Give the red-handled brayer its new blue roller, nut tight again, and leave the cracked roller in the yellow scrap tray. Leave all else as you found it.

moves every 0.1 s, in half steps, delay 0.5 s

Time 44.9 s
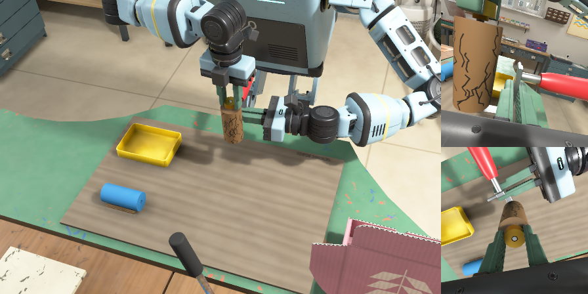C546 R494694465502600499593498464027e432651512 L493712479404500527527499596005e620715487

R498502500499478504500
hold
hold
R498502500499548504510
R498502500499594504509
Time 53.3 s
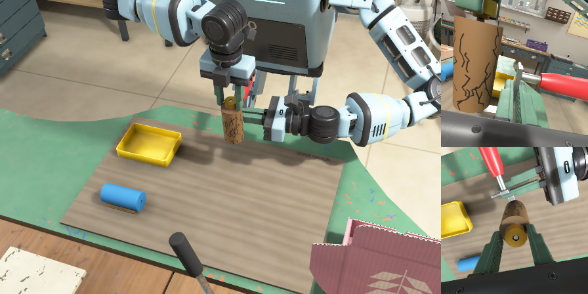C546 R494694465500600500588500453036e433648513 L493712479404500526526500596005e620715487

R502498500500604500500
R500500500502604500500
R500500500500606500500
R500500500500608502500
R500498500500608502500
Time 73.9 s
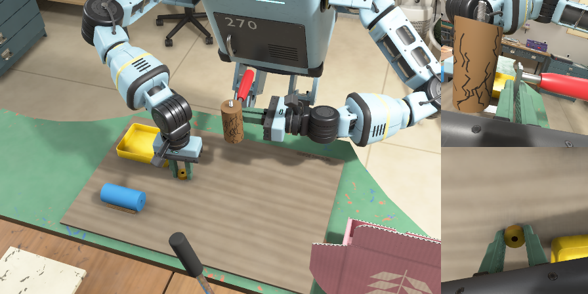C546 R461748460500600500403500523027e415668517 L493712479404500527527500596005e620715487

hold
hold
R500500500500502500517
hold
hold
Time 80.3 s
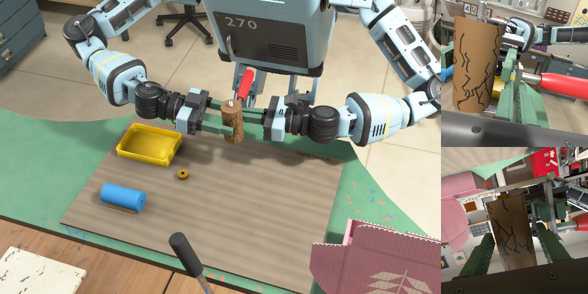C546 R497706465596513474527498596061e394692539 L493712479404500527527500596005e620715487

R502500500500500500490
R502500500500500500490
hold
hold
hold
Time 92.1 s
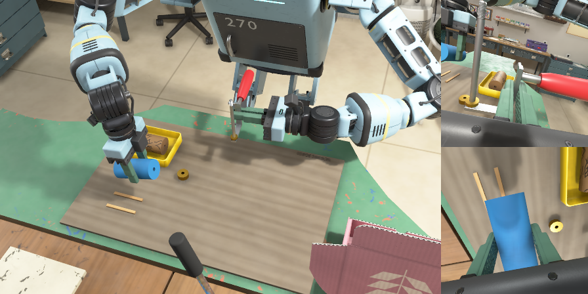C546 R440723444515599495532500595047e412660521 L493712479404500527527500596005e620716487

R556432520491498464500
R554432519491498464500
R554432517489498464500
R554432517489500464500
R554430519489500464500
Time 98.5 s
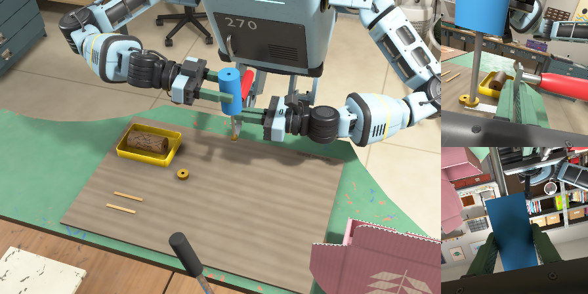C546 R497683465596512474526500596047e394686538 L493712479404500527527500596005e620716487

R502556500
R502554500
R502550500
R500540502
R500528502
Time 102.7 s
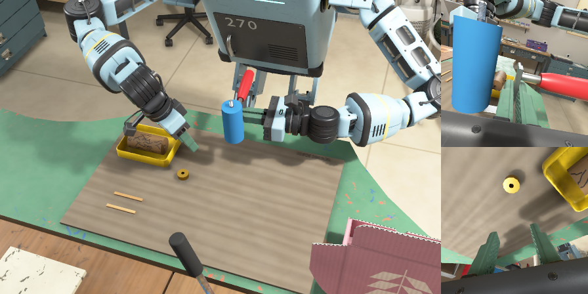C546 R467726465536593507442516580046e403671526 L493712479404500527527500596005e620716487

R491516491494488517500
R495510495496492512500
hold
hold
R500500500
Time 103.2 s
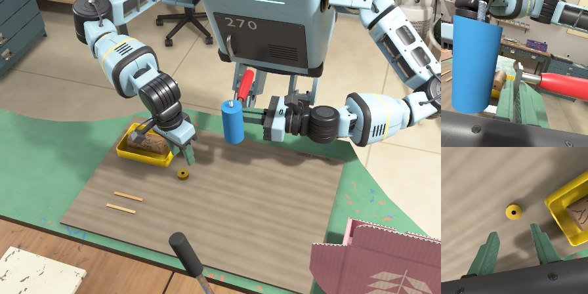C546 R462733461510600503426505567046e410668521 L493712479404500527527500596005e620716487

hold
R500502500
R500510500
R500520498
R500532498
R500542498
R500542500
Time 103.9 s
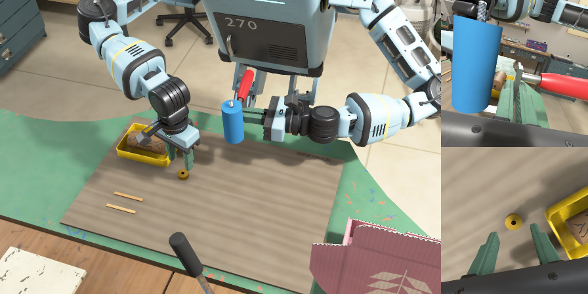C546 R461736460500600500422500563046e412668519 L493712479404500527527500596005e620716487

R500534500
R500524500
R500512500
R500504500
hold
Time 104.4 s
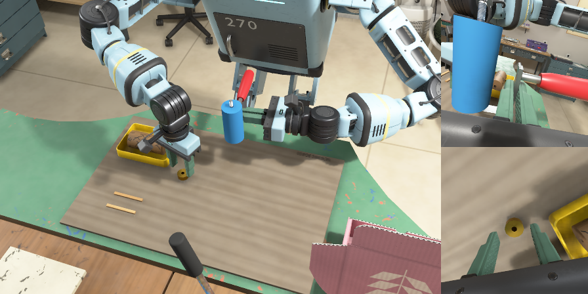C546 R461743460500600500422500563046e413671519 L493712479404500527527500596005e620716487

R500500500500502500460
R500500500500502500460
R500500502500500500461
hold
hold
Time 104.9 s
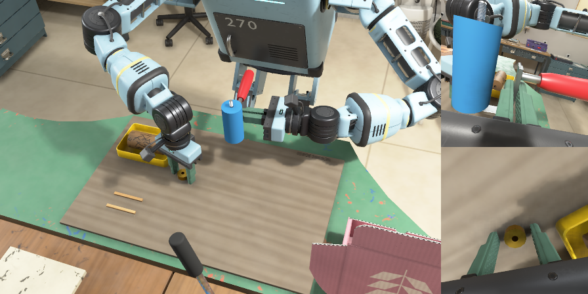C546 R461748459500600500422500563046e414674518 L493712479404500527527500596005e620715487

R500500500
hold
hold
R500490500500496500500
R502476500500490500500
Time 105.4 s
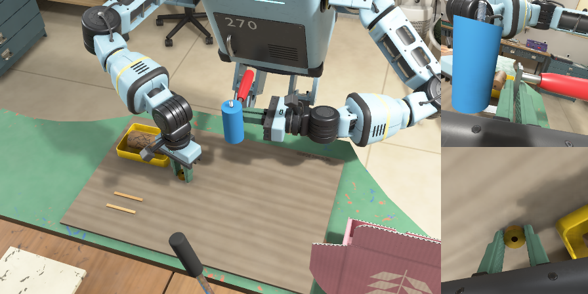C546 R461748460500600500423500563029e414675519 L493712479404500527527500596005e620716487

R504456501498482500500
R506438501500474500500
R508426501500470500500e500458502
R510422501500466500500e502454502
R508420501500466498500
R508418501502466498500
R508418503502466500500
R510420503500466500500
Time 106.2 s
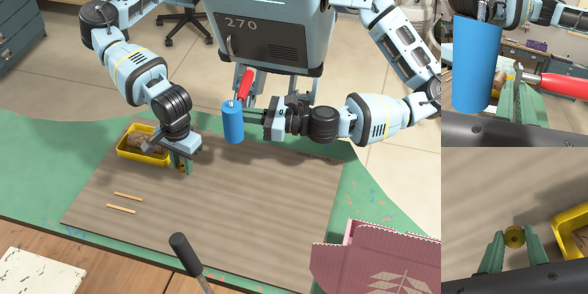C546 R461739460500600499415500552029e413670519 L493712479404500527527500596005e620716487

R512422502500466500500
R516422502500466500500
R526428505500466500500
R535432507500466500500
R545434508500466500500
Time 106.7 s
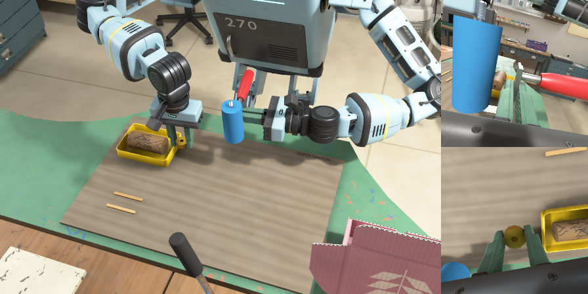C546 R464717460500600500402500522029e414659520 L493712479404500527527500596005e620716487

R550438507500466500500
R551442509500466500500
R551446509500466500500
R551456509500466500500
R551472509500466500500
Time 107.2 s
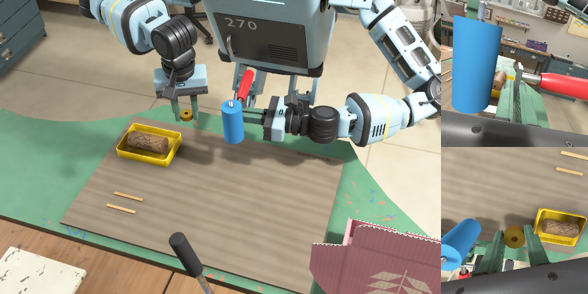C546 R469697461500600500401500489029e418650519 L493712479404500527527500596005e620716487

R547484508500468500500
R543494508500472498500e527488495
R531498506500480498500e519492496
R520498503500488500500e513502496
R508500501e506502497
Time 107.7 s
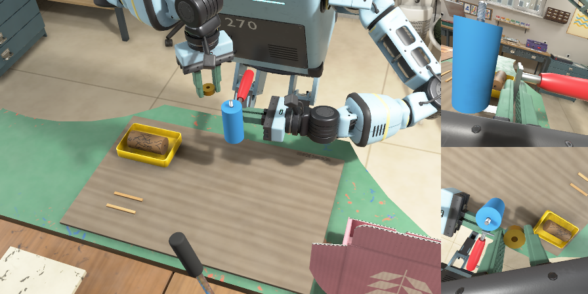C546 R484682464500600500410500457029e429643517 L493712479404500527527500596005e620716487

hold
hold
hold
R502510498
R502522498
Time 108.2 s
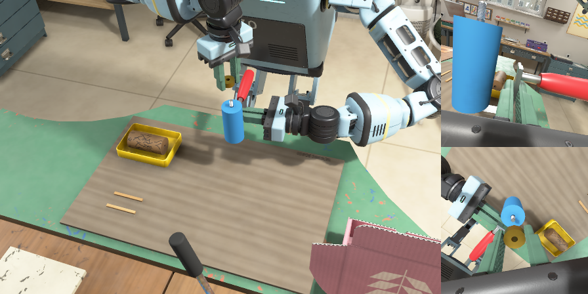C546 R494679465500600500422500438029e436641515 L493712479404500527527500596005e620715488

R502532498
R501536496
R500532498
R500522500
R500516500
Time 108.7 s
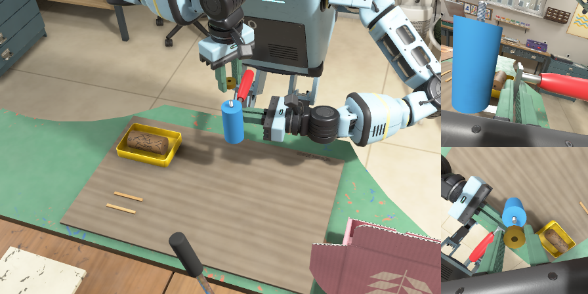C546 R494681465500600500422500438029e436641515 L493712479404500527527500596005e620715488

R500514500
R500510500
R500506500
hold
hold
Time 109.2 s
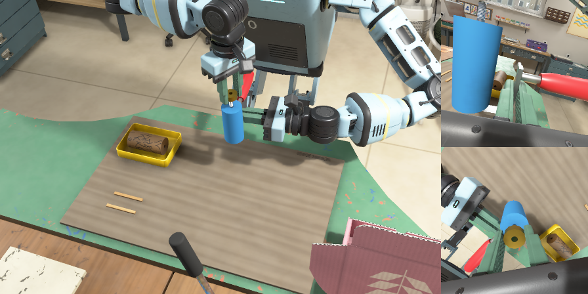C546 R494689465500600500422500438029e435646513 L493712479404500527527500596005e620715488

R500498500
R500492502
hold
R502498502
R502502502
R500506502
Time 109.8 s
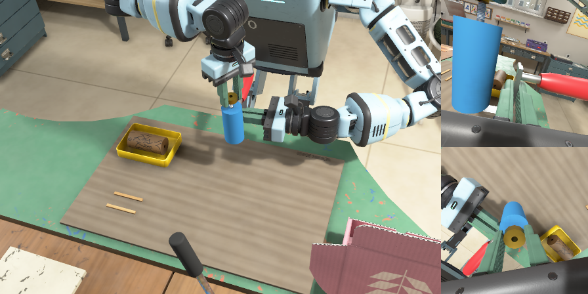C546 R494691465500600500422500438029e434647513 L493713479404500527527499596005e620715488

R500506500
R500506500
hold
hold
hold
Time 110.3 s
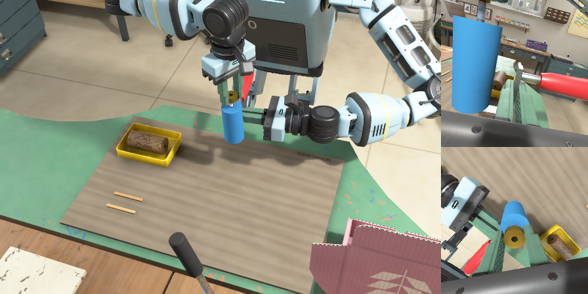C546 R494690465500600500422500438029e434646513 L493712479404500527527500596005e620715488

R500498502
R500492500
R498494498
R499498496
R499502496
R500506498
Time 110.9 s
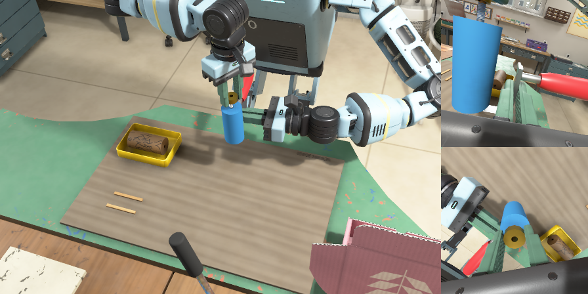C546 R494691465500600500422500438029e434647513 L493713479404501527527499596005e620715488

R500506500
R500506502
hold
hold
R502498500
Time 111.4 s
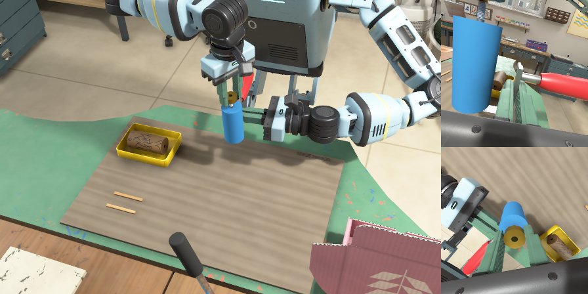C546 R494690464500600500422500438029e435646513 L493712479404500527527500596005e620715488

R502492500
R499494504
hold
R498502502
R500506502
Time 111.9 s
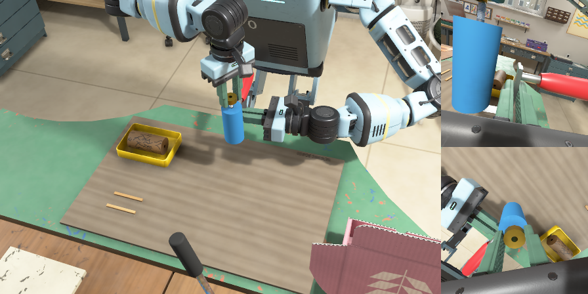C546 R494691464500600500422500438029e434647513 L493713479404500527527499596005e620715488

R500506502
R500506500
hold
hold
hold
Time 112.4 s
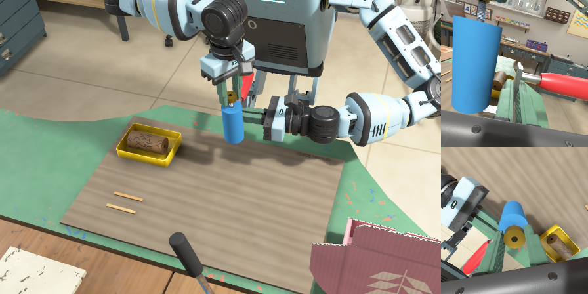C546 R494690465500600500422500438029e434646513 L493712479404500527527500596005e620715488

R502498502
R502492502
R504494501
R504498497
R504502499
R502506500
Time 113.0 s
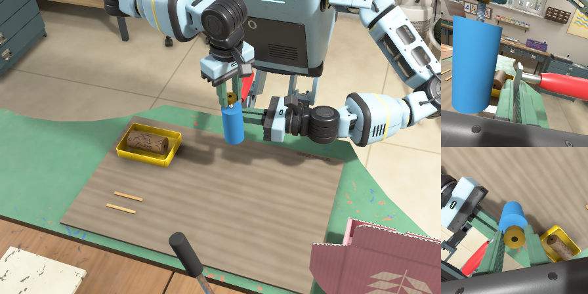C546 R494691465500600500422500438029e434647513 L493713479404501527527499596005e620715488

R500506500
R500506500
hold
hold
R500498500
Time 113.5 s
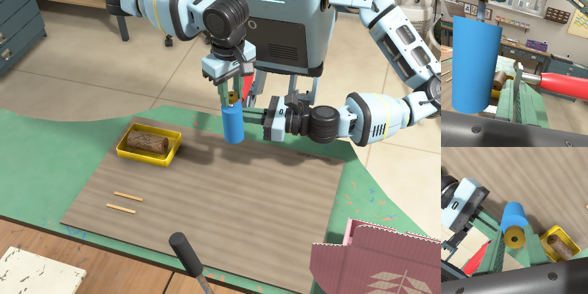C546 R495690465500600500422500438029e435646513 L493712479404500527527500596005e620715488

R500492502
R499494506
R497498508
R497502504
R500504502
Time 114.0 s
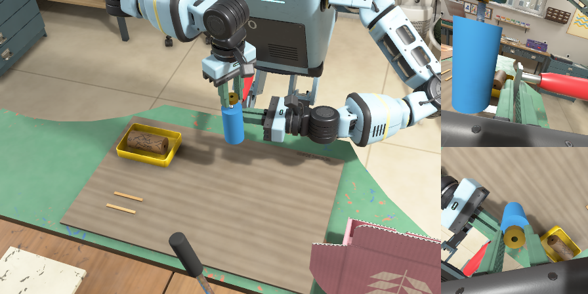C546 R495691465500600500422500438029e435647513 L493713479404500527527499596005e620715488

R500506500
R500506500
hold
hold
R500498502
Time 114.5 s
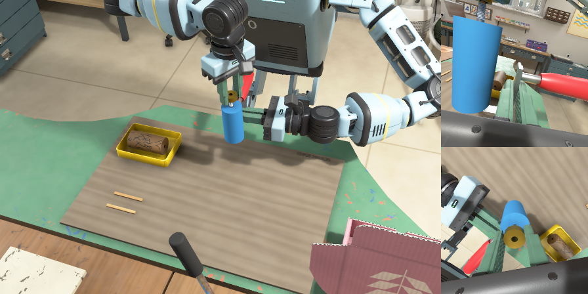C546 R494690466500600500422500438029e434646513 L493712479404500527527500596005e620715488

R500492500
R501494494
R501498490
R499502492
R500506498
R500506500498498500500
